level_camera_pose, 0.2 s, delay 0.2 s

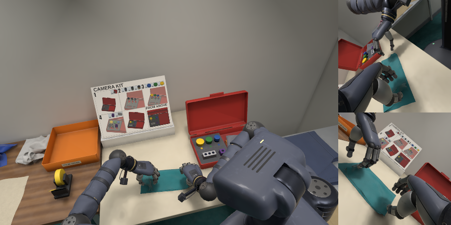R 17 914 593, -15 92 36, -36 -39 85, 40, tips 15 19 124, 21 75 125, 4 75 125, -13 75 121, -27 77 109. L -161 917 578, 0 100 0, -98 0 -17, 41, tips 15 -19 124, 21 -75 125, 4 -75 125, -13 -74 122, -27 -77 110. Base. Camera 977, -4 64 76, 100 7 0
R504728398485592536464461585040t500500500i500500500m500500500r500500500l500500500 L460729394500600500402500483041t500500500i500500500m500500500r500500500l500500500 B500500500

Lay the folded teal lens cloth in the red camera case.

R503727399483593533455463582046t500497500i500503500m500503500r500503500l500503500 L458726394500600500402500482041m500499500
